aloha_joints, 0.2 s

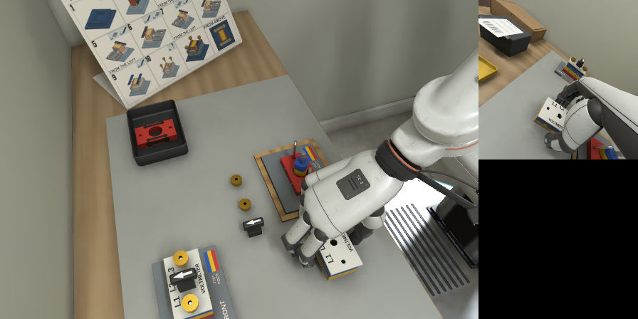R joints -13 1 142 -86 9 92, 506 97 843, -1 0 -100, 100 0 -1, 73, tips 21 19 177, 33 113 178, 9 114 178, -14 57 94, -31 55 85. Torso joints 468. Camera 712 295 1426, -15 -59 -79, -95 30 -5
[-0.235, 0.021, 2.480, -1.499, 0.162, 1.608, 0.54, 0.021, 0.019, 0.177, 0.033, 0.113, 0.178, 0.009, 0.114, 0.178, -0.014, 0.057, 0.094, -0.031, 0.055, 0.085, 0.468]

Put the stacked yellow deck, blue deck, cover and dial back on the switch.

[-0.240, 0.037, 2.486, -1.675, 0.166, 1.788, 0.54, 0.021, 0.019, 0.177, 0.034, 0.114, 0.178, 0.009, 0.114, 0.178, -0.014, 0.057, 0.094, -0.030, 0.055, 0.085, 0.468]
